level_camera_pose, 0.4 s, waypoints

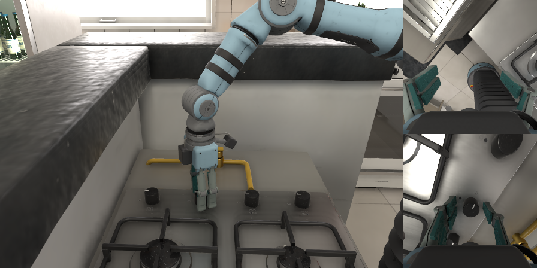R -4 462 600, 0 100 0, -38 0 93, 56. L 344 360 -48, 0 100 0, -68 0 74, 120. Camera 488, 0 45 89, 100 1 0
R499615400500600500462500593056 L586590238500600500432500574120

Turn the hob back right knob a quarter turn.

R499616400500600500461500592022
